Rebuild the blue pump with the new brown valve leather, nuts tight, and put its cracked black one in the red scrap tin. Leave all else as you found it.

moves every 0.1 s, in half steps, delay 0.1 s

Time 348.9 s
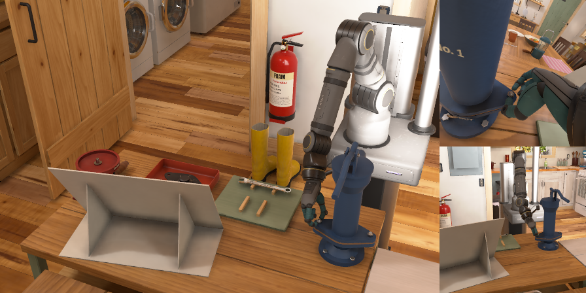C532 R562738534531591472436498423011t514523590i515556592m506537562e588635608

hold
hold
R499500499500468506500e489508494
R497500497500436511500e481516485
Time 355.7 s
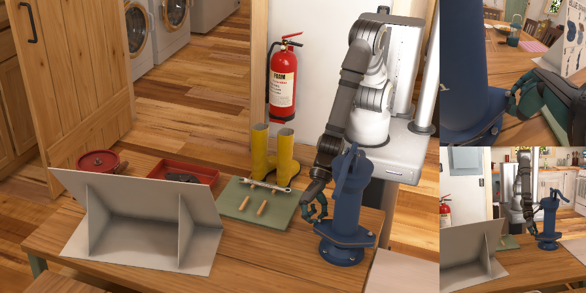C532 R561738534526584453409504458002t510528588i515547591m506538553e597634604

R504500493499504499500t500498500
R504500493500502500500t501497500i500502499
R501498496504480504500t501496501i500503500
R501498496510452513500t501495501i499506500m500500501
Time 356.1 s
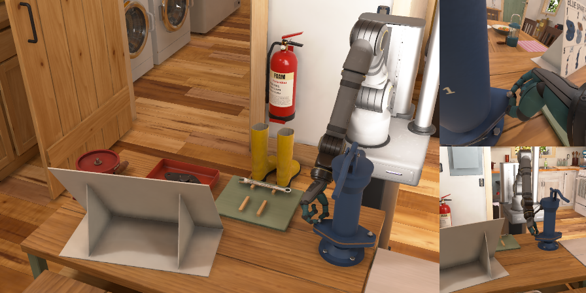C532 R562738534525584452409504459005t510526588i515549591m506538553e597634604

R499498499512428520500t502497501i499507500m500499505
R497498500513418524500t503499501i499505500
R497498500509434520500t504500501m500500505
R497498500506458511500t503500501m500500505
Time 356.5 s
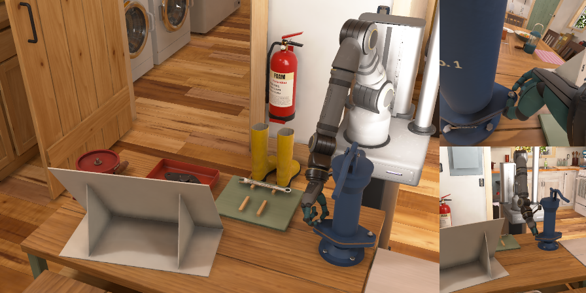C532 R562738534531590469431499428011t512523590i514556591m506537558e589635608

hold
Rm500500503
hold
hold
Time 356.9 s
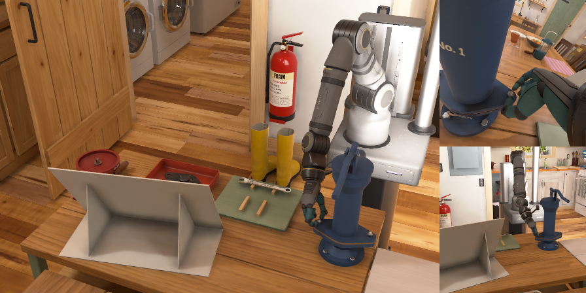C532 R562738534532591472437498422012t514523590i514556591m506537562e587636610

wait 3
R500500500
R501500499
hold
hold
R500500500
